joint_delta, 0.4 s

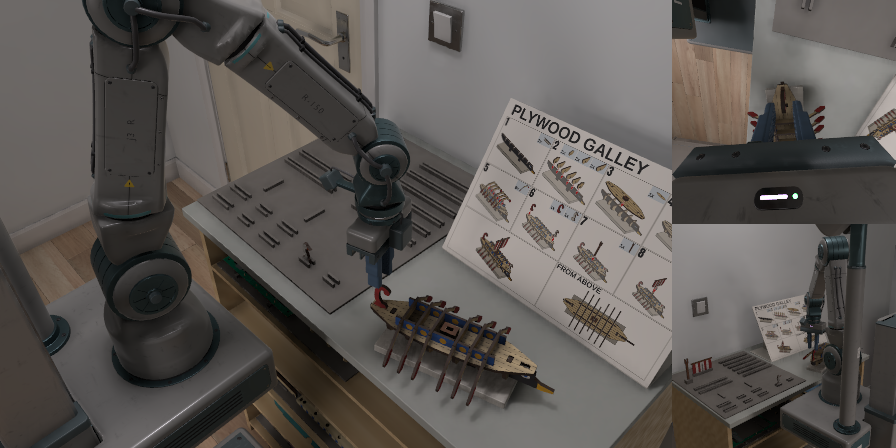R joints 13 7 -20 132 4 41 40, 349 -180 137, 0 0 -100, 97 24 0, 22. Torso joints 528. Base. Camera -158 -674 840, 50 58 -65, 73 -68 -5

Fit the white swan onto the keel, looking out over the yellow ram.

R416450547537471508711500 B500500500
